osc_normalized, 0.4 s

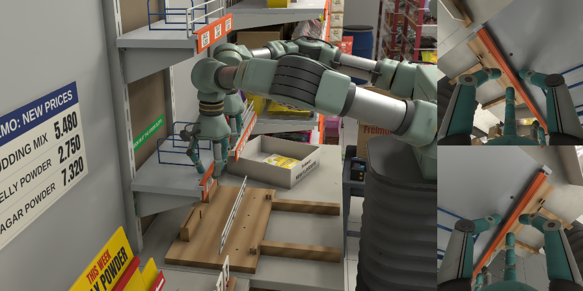R 603 -91 1019, 2 0 -100, -100 0 -2, 37, tips 0 -27 146, 22 13 146, -22 13 146. L 602 108 1020, 3 0 -100, 100 0 3, 37, tips 0 27 147, 23 -13 146, -22 -13 146. Base. Camera 325 1193 1517, 22 -91 -36, -97 -22 -3

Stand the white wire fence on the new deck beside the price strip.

[-0.242, -0.011, 0.081, -0.003, -0.376, -0.002, 0.48, 0.000, 0.000, 0.000, 0.000, 0.000, 0.000, 0.000, 0.000, 0.000, -0.234, -0.009, 0.082, 0.005, -0.378, 0.001, 0.48, 0.000, 0.000, 0.000, 0.000, 0.000, 0.000, 0.000, 0.000, 0.000, 0.000, 0.000, 0.000]
